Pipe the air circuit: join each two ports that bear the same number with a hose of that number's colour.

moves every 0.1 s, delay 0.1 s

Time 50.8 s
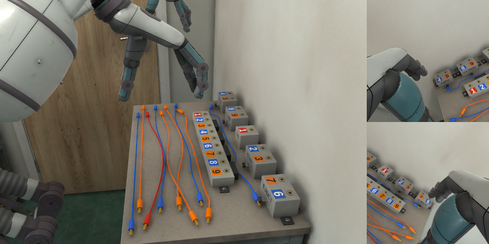C528 R486553388500600500598500519119t521486652i530630654m506630655e401570316 L482549516501600500402501481119t521514652i530370654m506370654e409527612

hold
Li499500500m500502500
Li497500500m500524498
Li494500500m500554482
Li493500499m502567454
Lm503549448
Lm502522462
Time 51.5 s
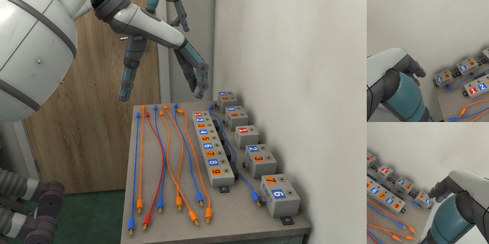C528 R486553388500600500598500519119t521486652i530630654m506630655e401570316 L482549516501600500402501481087t521514652i523373654m507440614e409527612

hold
Lm500502492
Lm500501494
Ri499500500m500498500
Ri497500500m500476498
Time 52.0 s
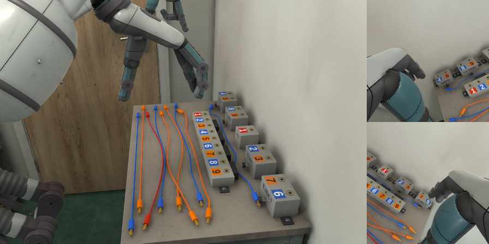C528 R486553388500600500598500519119t521486652i530630654m506630654e401570316 L482549516501600500402501481083t522514652i522375654m508446593e409527612

Ri494500500m501446482
Ri493500499m502433454
Rm502450448
Rm502478462
hold
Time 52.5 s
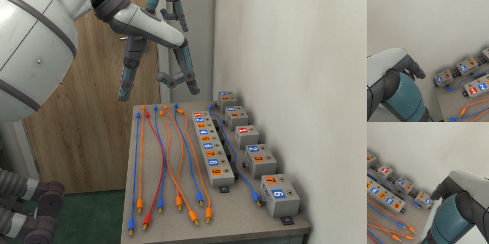C528 R486553388500600500598500519084t521486652i522626654m508555602e401570316 L482549516501600500402501481083t522514652i522375654m508446593e409527612

Rm501498492
Ri499499500m500500494 Li499501500
R501502500t500503501i499496500 L501502500t500497501i499504500
R503504500t500507501i500493500m500500498 L502504500t500493501i500507500
R503504500t500510501i500493499 L502505500t500490501i500507499
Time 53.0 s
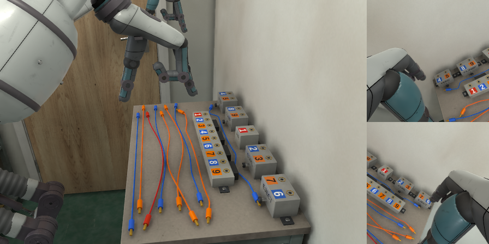C528 R486554388500600500598500519077t522489653i521619656m508555593e401570316 L482550516501600500402501481077t522511653i521381656m508446593e409527612

Rt500511501i500493499 Lt500489501i500507499
Rt500510500i500493499 Lt500490500i500507499
Rt500511500i500492500 Lt500489500i500508500
Rt500511500i500490500 Lt500489500i500510500
Rt500511500i500489500 Lt500489500i500511500
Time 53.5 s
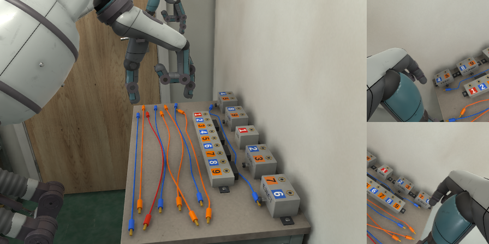C528 R487554388500600500598500519054t522506653i522606655m509554593e401570316 L482550516501600500402501481054t522494653i522394655m508446593e409527612

R500501500t500511500i500489500 Lt500489500i500511500
Rt500510500i500489500 L501501501t499490500i500511500
Rt500510500i501489500e496496499 Lt500490500i501511500e499498501
Rt500509500i501489500e494491498 Lt500491500i501511500
R500500500t500510500i501489500e492490497 Lt500490500i501512500e498494501
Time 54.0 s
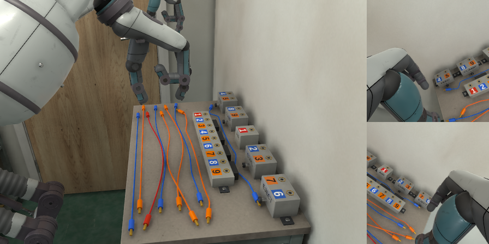C528 R487554388500600500598500519030t522522653i522589655m509554593e400568315 L483550517501600500402501481030t521478653i522411655m508446593e409527612

R500501500t500510500i501490500e491490497 Lt500490500i501510500e499495501
Rt500510500i501495500e490488496 Lt500490500i500505500e498493501
Rt500506500i500499500e488485496 Li500501500e498492501
R499501500t500504499i501494499m500500499e487484495 Lt500496499i501507499m500499499e498492502
Rt500500499i500499500m499500500e486482495 Lt500500499i500501500m500499500e498490502
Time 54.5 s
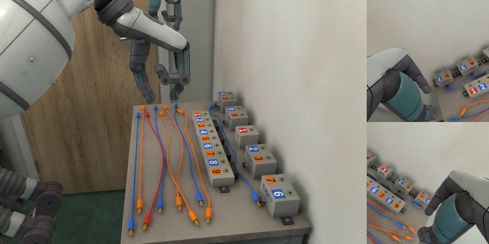C528 R487554388500600500598500519013t522533653i523580655m509554593e395562313 L483550516501600500402501481013t522466653i523420655m508446593e408523613

Rt500503500i500499500m499500500e485480495 L500501500t500498500i500501500e498490502
Rt500504499i500497499m500501500e485479495 Lt500496499i500503499e498490502
R500501500t501513497i502488496m501500497e485477495 L500501500t501487497i502512496m500500497e498489502
Rt499500500i500501500m501500500e485476495 Lt500499500i500499500m500501500e497488502
Rt500499501i500502501m500500501e487478496 Lt500501501i500498501e498489502
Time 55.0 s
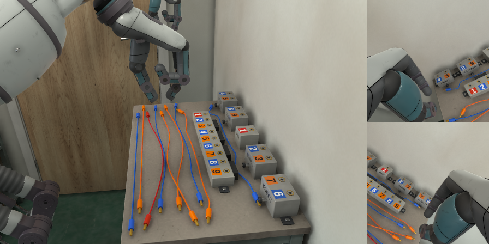C528 R487555389500600500598500519001t522542651i525571652m509554591e388551311 L483550516501600500402501481001t522458651i525429652m508445591e407517614

Rt500504500i500498500m500500499e487478496 L500501500t500497500i500502500m500500499e498489502
R500501500t500499501i499503501m500500501e487476496 Lt499502501i499496501m500500501e498487502
Ri499504501m500500501e487474496 Le498486501
Re488474497 L500501500e498486501
Re488474497 Le498486501
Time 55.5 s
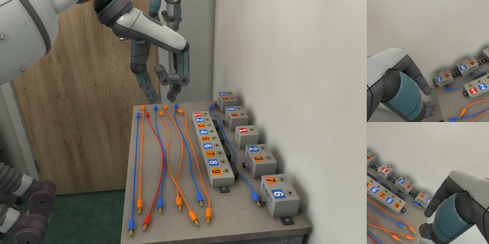C528 R487555388500600500598500519008t522538653i523578655m509554593e382540310 L483551516501600500402500481008t521462653i523422655m508446593e406511615

Re489474497 Le497486501
R499501500e490474497 Le497485501
Re491475498 L500501500e497485500
Re492476498 Le497485500
Re493477499 Le497485500
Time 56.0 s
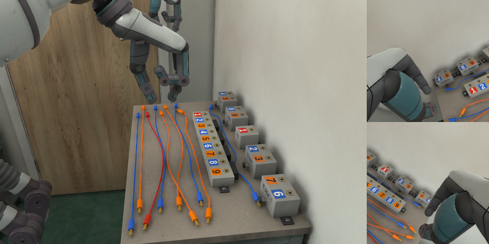C528 R487555388500600500598500519008t521538653i523579655m509555593e378527309 L483551516501600500402500481009t521463653i523421655m508446593e405503615

Re494478499 Le497485499
Re495479499 Le496485499
Re495479499 L500500500e496484498
R499500500e496479499 Le495482498
R499499500e496479500 Le494481497
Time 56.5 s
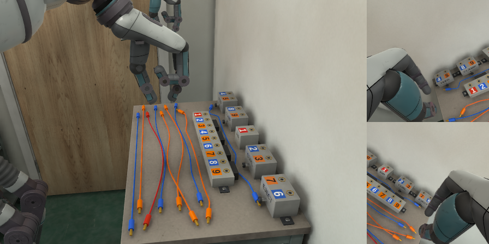C528 R487555388500600500598500519008t521538653i523579655m509555593e375517308 L483551516500600500402500482009t521463653i523421655m508446593e403495614

Re497482500 L499500500e494483497
Re497485500 Le495486497
R500500500e498489500 Le496490497
Re498492500 L500499500
R500498500
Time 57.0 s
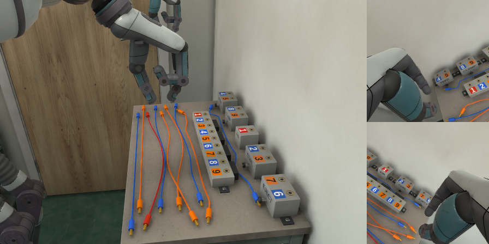C528 R487554388500600500598500519008t521538653i523579655m509555593e374510308 L483551516500600500402500482009t521463653i523421655m508446593e400488612

Re499495500 L500498500e498493499
R500498500 L500498500e498494499
hold
hold
hold
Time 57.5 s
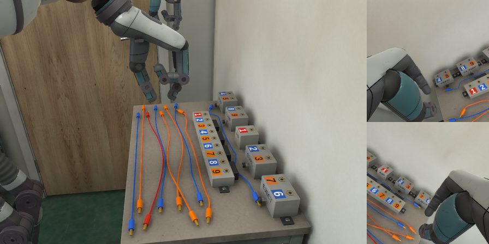C528 R487555388500600500598500519008t521538653i523579655m509555593e374508308 L482551516500600500402500481009t521463653i523421655m508446593e400487612

hold
hold
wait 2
R499500502501500500500 L500499500
R499501505503500501500
R498503510506501502500
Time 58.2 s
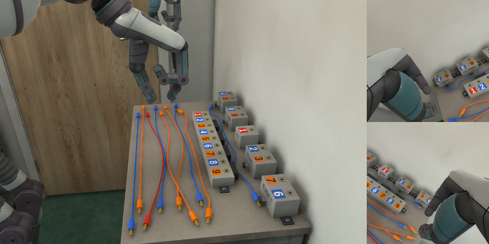C528 R487555389500600502598500519008t521538653i523579655m509555593e374508308 L483550516500600500402500481009t521463653i523421655m508446593e400486612

R497505515509503502500
R496506521513504503500
R495507526516505505500
R494507530520506506500
R493507534523508508500
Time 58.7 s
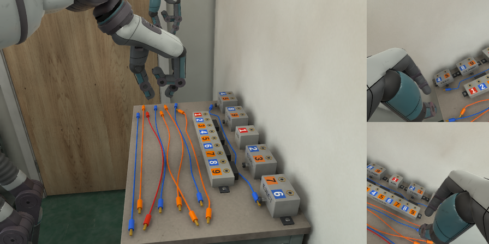C528 R484558401494597525599503512008t522538653i523579655m509555593e374509308 L483550516500600500402500481009t521463653i523421655m508446593e400486612

R492505536526510510500
R492503538528511512500
R492501539531513514500
R493498539534515516500
R495495536536518519500
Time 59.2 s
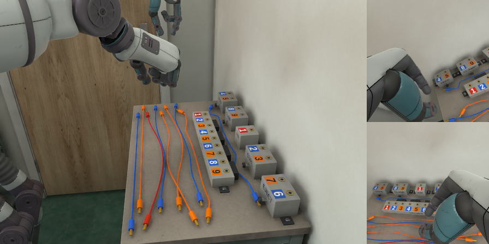C528 R480558423486570570597522497008t522538653i523579655m509555593e375511309 L483550516500600500402500481009t521463653i523421655m508446593e400486612

R499492532537520522500
R503491527538521524500
R507492521539523526500
R511492513540524529500
R515494505541526531500
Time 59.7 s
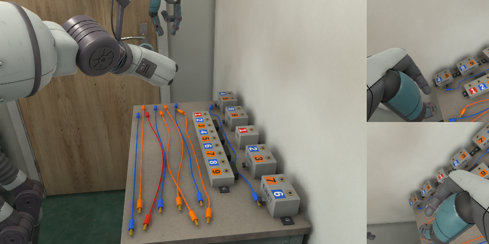C528 R483551437503506600576565493008t522538653i523579655m509555593e376515309 L483550516500600500402500481009t521463653i523421655m508446593e400486612

R519496497541527532500
R521500491541527532500
R523503485541527532500
R523508480540527532500
R522510477540526530500
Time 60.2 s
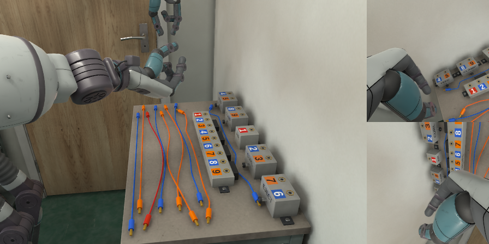C528 R497549430557457570534590527008t522538653i523579655m509555593e377518310 L483550516500600500402500481009t521463653i523421655m508446593e400486612

R519513475540526529500e505507503
R515516475540525527500e506506503
R513516476539525526500e507505503
R509521477538524525500e507508504
R505521479537524522500e507508504
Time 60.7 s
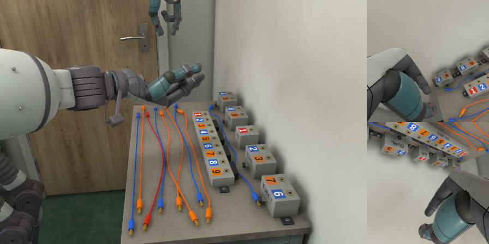C528 R506558415594467506518565574008t522538653i523579655m509555593e380522311 L483550516500600500402500481009t521463653i523421655m508446593e400486612

R501522480535523520500e506507504
R498524483533522519500e507507504
R495524485532522517500e507507504
R492525487530521516500e507507505
R491523489527521514500e506506503
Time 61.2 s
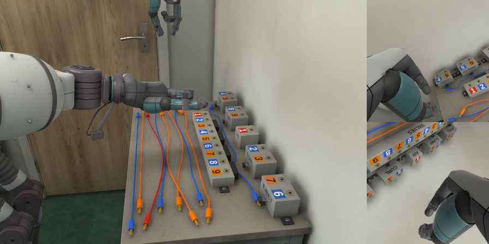C528 R505571404592508461536523590008t522538653i523579655m509555593e383525313 L483550516500600500402500481009t521463653i523421655m508446593e399486612

R489524490524520513500e506506503
R488522492522518511500e506506504
R488519493520517509500e504504503
R487518495517516508500e505505503
R488515496514514507500e504504503 L500500500
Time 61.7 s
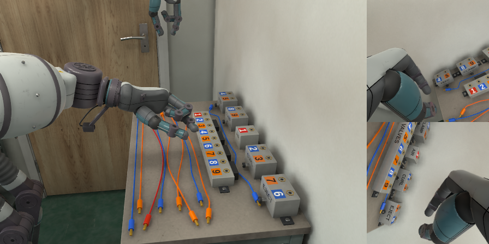C528 R498584399572541445561499579008t522538653i523579655m509555593e385528315 L483550516501600500402501481009t521463653i523421655m508446593e399486612

R489514497512512506500e504504503
R492509497510510505500
R492510498508508504500
R495506499505506503500
R497503499503504502500
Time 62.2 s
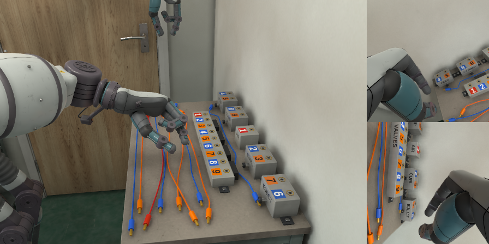C528 R493590398559556442573492567008t522538653i523579655m509555593e387529316 L483550516500600500402500481009t521463653i523421655m508446593e399486612

R499501500
hold
hold
hold
R504501500 L504504501501500500500
R511503501 L510509501502501500500
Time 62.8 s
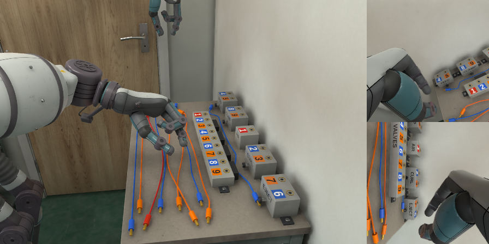C528 R493590398558557442574492566008t522538653i523579655m509555593e387530316 L483550517501600500402501481009t521463653i523421655m508446593e400486612

R521507502500499500500 L520518502504502500500
R531511503500498500500 L528526503506503500500
R539515503500497500500 L535535503509505501500
R542516503501497500500e518511513 L538540503512507501500e525511475
R540515503501496500500 L537541502515508500500e526508471
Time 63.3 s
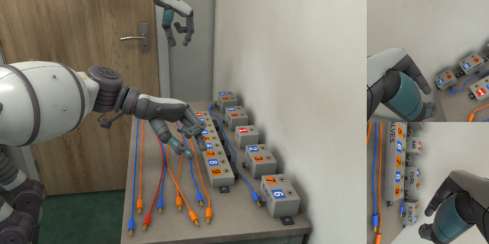C528 R508596399559557443573493568008t522538653i523579655m509555593e394536321 L497564518499599512401501488009t521463653i523421655m508446593e408492604

R536513503501495500500 L533539501517509499500e526508469
R530513503501494500500 L527536500518510498500e524509470
R526512502501494500500 L522534500518510498500e521509471
R522511502501495500500 L519532500518509497500e519508472
R520511502501495500500 L517531499518509497500
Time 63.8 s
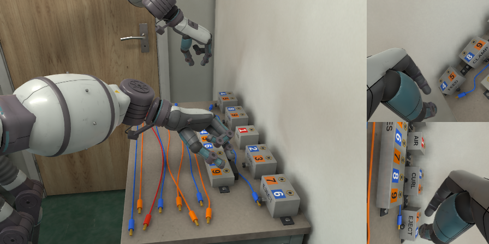C528 R524602401563558449567492574008t522538653i523579655m509555593e400539326 L511582520505591541400504505009t521463653i523421655m508446593e420495589

R517513501500495501500 L515532499518510497500
R517512500500494501500 L514532499517510496500
R515511501501494500500 L513533499517510495500e513514475
R514513501501495500500 L510538499517510494500e513517474
R513514501501495500500 L510541499517510494500e513521473
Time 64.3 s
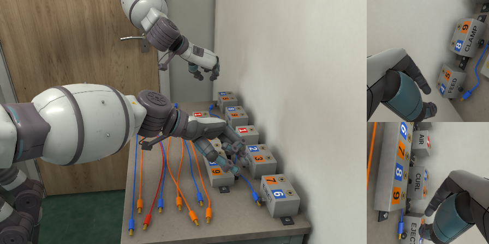C528 R532608401567559455560492580008t522538653i523579655m509555593e403542328 L519598521520574564403506523009t521463653i523421655m508446593e427502575

R512517501500495501500 L509547499516509494500
R510518501500496501500 L507547499514508495500e505543484
R508514500500497500500 L504541500510506495500e500543491
R503510500 L501531501506504496500e498535496
R499506500 L499519501504503497500e498523499
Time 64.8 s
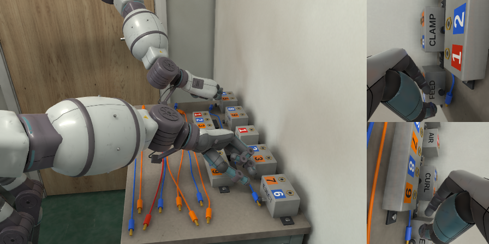C528 R537616402569560459555492583008t522538653i523579655m509555593e405545331 L523618522533557575407508535009t521463653i523421655m508446593e429520567

R499503500 L499509500e498512501
Le498505501
hold
hold
hold
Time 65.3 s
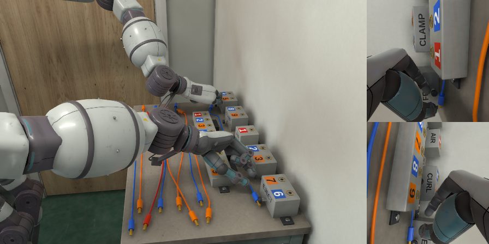C528 R537617402569560459555492583008t522538653i523579655m509555593e405545331 L523620522535555576407508537009t521463653i523421655m508446593e429524568

hold
hold
R500499500
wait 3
R504505502501498500500 L500500500501500500500e500505500
R507511503501497500500 L500501500503499499500e499509500
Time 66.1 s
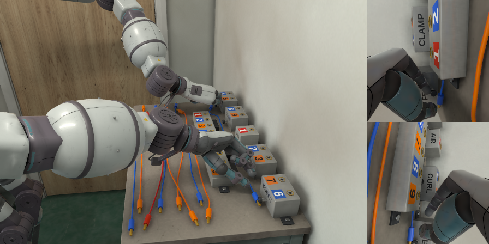C528 R537617402569560460555492583008t522538653i523579655m509555593e405545331 L523620522535555576407508537009t521463653i523421655m508446593e429524568

R506516503 L500504500503499499500e498514499
R503516502 L500506499503500499500e498515499
R501512501 L500506500504500499500e497515498
R499511500 L499509500504500499500e497518497
R499505498500501500500 L499510500503499499500e497518497
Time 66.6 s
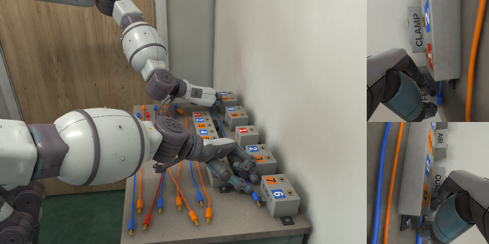C528 R539624403570560462553492584008t522538653i523579655m509555593e406549334 L523621521535550579407508536009t521463653i523421655m508446593e428531567

R498503497499504500500 L500512501503499500500e497517497
R497502494499508499500 L500513501i500501500e498513498
R495501491499510498500t501499500 L501510504
R493501488498510498500t501498500 L501507505i500503500
R492500488498509498500t502497501 L500505505i500504500
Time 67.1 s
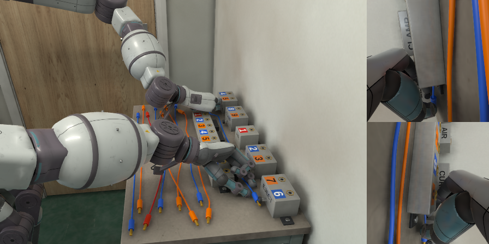C528 R537625400567558454561492578007t520539653i523579655m509555593e404552334 L523625520536547581407508536010t521463653i523419655m508446593e427536566

R494501490498508498500t502497501 L500504505
R496502493499506499500 L500505505i501504499
R499502497499504499500t502499500 Lt501500500i501505499
Ri500498500
hold
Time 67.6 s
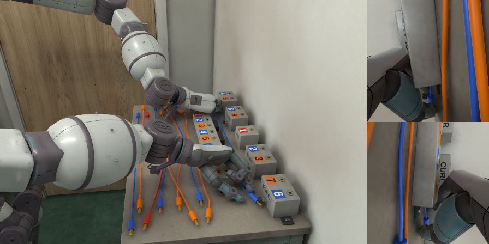C528 R534625396563556446569492572010t520537653i523580655m509555593e403554334 L523626520535548580407507536009t520463653i524420655m508446593e427537566

Lt502500500i500504499
Rt503499500
hold
Rt503499501i500498499 Lt503500500i500504499
hold
Ri501497499
hold
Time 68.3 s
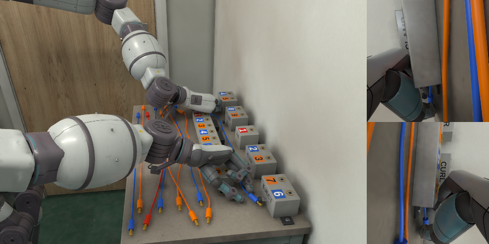C528 R534625396563556446569492572008t521538653i523578655m509555593e403554334 L523626520535548580407507536009t520463653i523421655m508446593e427537566

Ri500499500
Lt504500501
R505501499500498500500 L501502505500500499500i500505499
R509501498500496500500t503498500 L501500506498500500500
R510501496 L501499506
R508501494500500500500i500501500
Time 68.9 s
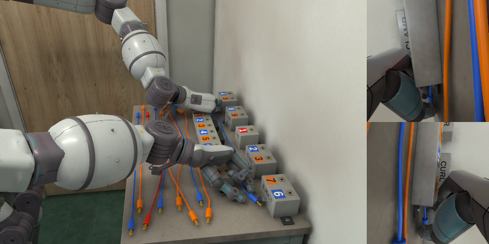C528 R536624395564555447567492574009t521536653i523578655m509555593e404553334 L523625520535550579407507536009t521463654i523421655m508446593e427536567

R503501494500504500500 Lt504500500i500504498
R499502494499507499500i500501500 Lt504500500
R495502496498508498500 L500502506
R493503497498507498500
R493503499499506498500 L500503505t504500500
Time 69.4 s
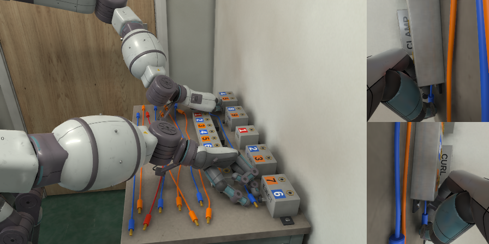C528 R536625392560554441573492567009t522537653i523579655m509555593e404556336 L523625521535550579407507537009t521463653i524421654m508446593e426536567

R494503500498506499500 Li499504500
L500503505
hold
Lt506501500
hold
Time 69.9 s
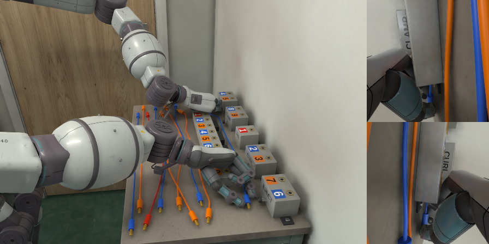C528 R534625392557552436577492563009t521537653i523579655m509555593e404557337 L523626520535550579407507537009t520463653i523421655m508446593e426536567

hold
R501501502501504500500t501499500 L499502504t503499500i500503499
R502500503501509500500t501504499i501496499m500500499e509504510 L498501502t502495499i501506498m500500498
R503500504502511501500t501510498i501490498m500499496 L497500502t502491498i501510497m500501496
R503499504502511501500t502516496i502485496 L497500502t502488497i502514496
R503500504501511501500t502512497i502489497m500500496 L498501503t502488497i502516496m500500496
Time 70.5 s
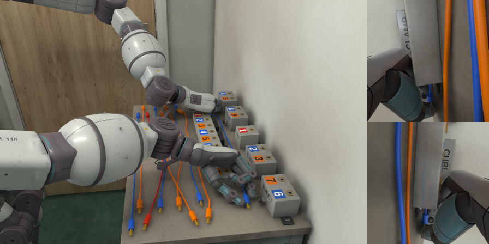C528 R535625392549553431584492554002t521542652i524574654m509554591e408560341 L522626520535550579407507537003t521457652i523421655m508446590e426536567

R502501504501510501500t502507498i501494498m500500496 L498503504m500500496
R501501503500507501500t502506499i500496499m500500496 Lt501499500i502512497m500500496
R500501502500503500500t502505499i500497499m500500496 Lt501502501i502510498m500500496
Rt502504499i500499500m500500496 Lt501504501i501507498m500500496
Rt502502500i500500501m500500496 Lt501504502i501506499m500500496
